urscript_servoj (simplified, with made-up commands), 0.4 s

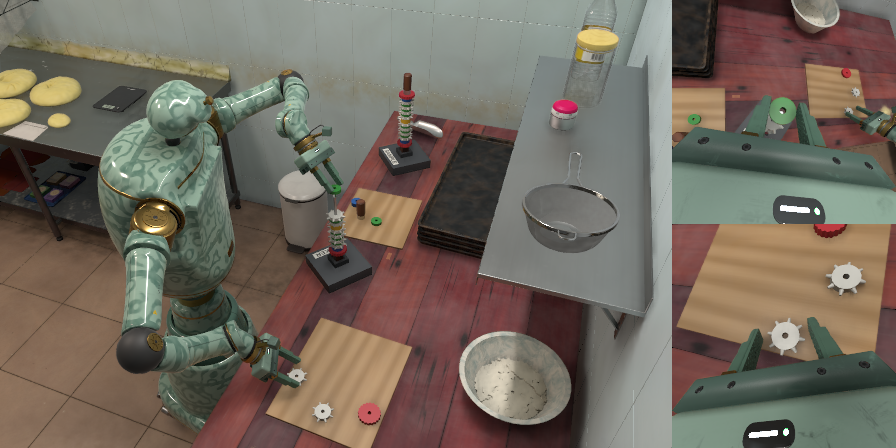R joints 74 80 -124 127 -3 -51 -63, 383 -351 841, 71 6 -71, 8 -100 0, 63. L joints 102 45 -84 131 85 -78 -95, 467 70 1138, 58 -43 -69, -52 -85 8, 36. Torso joints 347. Base. Camera 614 -1205 2120, -9 75 -66, 100 8 -4
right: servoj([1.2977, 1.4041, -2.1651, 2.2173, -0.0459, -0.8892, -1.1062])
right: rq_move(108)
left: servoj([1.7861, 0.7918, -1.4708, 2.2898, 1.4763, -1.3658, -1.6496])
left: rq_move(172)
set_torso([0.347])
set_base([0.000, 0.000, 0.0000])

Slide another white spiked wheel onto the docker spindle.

right: servoj([1.2795, 1.3836, -2.1647, 2.1860, -0.0827, -0.8674, -1.0895])
left: servoj([1.7635, 0.7967, -1.4794, 2.3010, 1.4426, -1.3596, -1.6429])
left: rq_move(184)
set_base([0.000, 0.000, 0.0001])
